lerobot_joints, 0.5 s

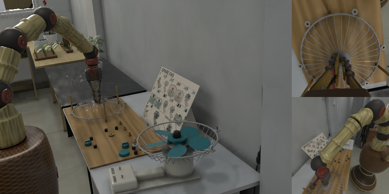R joints -50 39 25 64 0 51 149, 495 547 824, 0 0 -100, -99 16 0, 7. Torso joints 169. Base. Camera 207 -1337 1476, 28 90 -33, 94 -32 -8
{"j1.pos": -49.6, "j2.pos": 39.3, "j3.pos": 25.1, "j4.pos": 64.1, "j5.pos": 0.0, "j6.pos": 51.1, "j7.pos": 148.9, "grip.pos": 5, "t1.pos": 168.7, "forward.pos": 0.0, "left.pos": 0.0, "turn_left.pos": 0.0}

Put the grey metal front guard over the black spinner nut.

{"j1.pos": -48.9, "j2.pos": 31.4, "j3.pos": 21.2, "j4.pos": 65.8, "j5.pos": 0.0, "j6.pos": 61.2, "j7.pos": 148.1, "grip.pos": 0, "t1.pos": 168.8, "forward.pos": 0.0, "left.pos": -0.1, "turn_left.pos": 0.0}
